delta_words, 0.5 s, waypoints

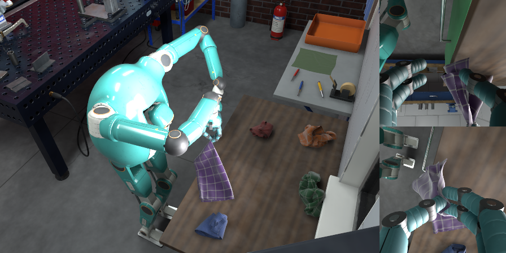R 53 1122 1061, 1 100 0, 100 -1 -9, 0, tips 0 -4 141, 12 8 145, -12 7 145. L 48 1211 1224, -26 72 -65, 91 -5 -42, 43, tips 0 31 146, 12 -29 147, -12 -29 147. Base. Camera 2078, -3 70 71, 100 4 0

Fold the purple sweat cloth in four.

R left 4 up 8 near 2 tipaway 0t500514493i500485493m500486493 L right 4 down 1 near 2 tipnear 3 ccw 4 tipleft 4 close 1t500500500i500500500m500501500 B500500500
